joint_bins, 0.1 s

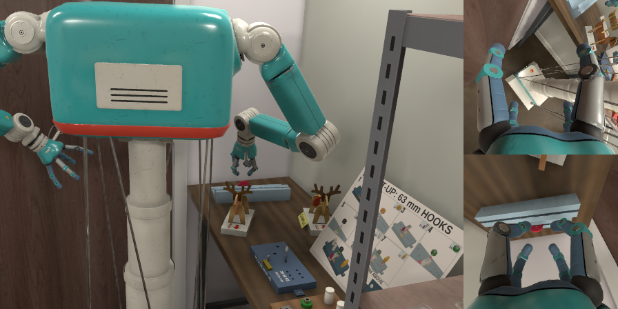R joints 0 38 -32 115 16 -75 -3, 356 -288 921, 38 -1 -92, 66 70 27, 44, tips 0 -29 123, 29 0 123, 0 29 123, -30 0 123. L joints -9 65 -39 114 -91 30 -63, 253 267 944, 23 -68 -70, 25 -66 71, 126, tips 0 73 123, 73 0 123, 0 -73 123, -73 0 123. Torso joints 673. Base. Camera -1166 -149 1519, 94 -6 -34, -5 -100 4

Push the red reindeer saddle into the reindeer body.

140 126 126 109 136 133 119 90 128 128 128 128 128 128 128 128 128 128 128 128 128 128 128 128 128 128 128 255 128 128 128 128 128 128 128 128 128 128 128 128 128 128 128 128
